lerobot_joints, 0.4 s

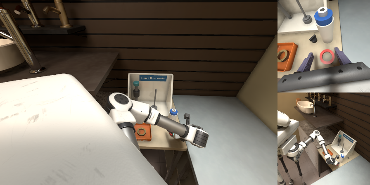R joints -77 99 113 128 139 88 59, 667 249 904, 35 63 -70, 87 -49 -1, 70. Torso joints 685. Base. Head 50 36. Camera 226 67 1492, 52 62 -59, 77 -64 0
{"j1.pos": -76.7, "j2.pos": 99.2, "j3.pos": 113.0, "j4.pos": 127.6, "j5.pos": 138.6, "j6.pos": 87.6, "j7.pos": 59.3, "grip.pos": 64, "t1.pos": 685.5, "forward.pos": 0.0, "left.pos": 0.0, "turn_left.pos": 0.0, "pan.pos": 50.2, "tilt.pos": 36.2}

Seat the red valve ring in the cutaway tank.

{"j1.pos": -76.2, "j2.pos": 98.8, "j3.pos": 113.4, "j4.pos": 127.2, "j5.pos": 139.2, "j6.pos": 87.3, "j7.pos": 59.2, "grip.pos": 64, "t1.pos": 685.6, "forward.pos": 0.0, "left.pos": 0.0, "turn_left.pos": 0.0, "pan.pos": 50.2, "tilt.pos": 36.2}
